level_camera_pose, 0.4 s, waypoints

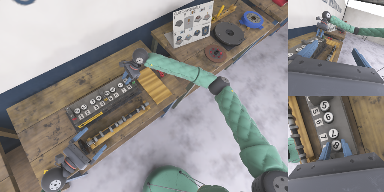R -51 844 475, -41 88 -24, -51 0 86, 34. L -166 708 91, 63 7 77, 78 -3 -63, 110. Base. Camera 983, 7 91 40, 100 -8 0
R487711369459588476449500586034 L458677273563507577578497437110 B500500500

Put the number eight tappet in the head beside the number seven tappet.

R487714369462588472441500581026
